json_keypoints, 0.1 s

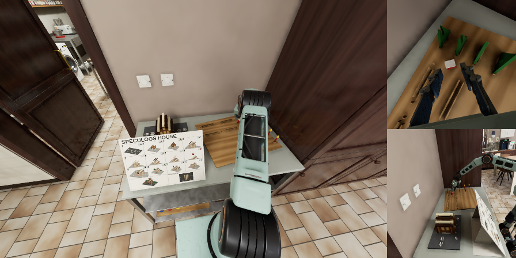R 725 -372 82, 39 -32 -87, -63 -78 0, 46. Base. Camera 1 122 743, 71 -11 -70, -16 -99 0
{"arm": {"points": [678.6, -334.2, 186.1, 746.1, -346.6, 82.2, 704.3, -397.9, 82.2]}, "base": [0.0, 0.0, 0.000]}

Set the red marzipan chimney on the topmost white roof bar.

{"arm": {"points": [682.3, -336.3, 178.6, 749.8, -348.7, 74.7, 708.0, -400.0, 74.7]}, "base": [0.0, 0.2, 0.000]}
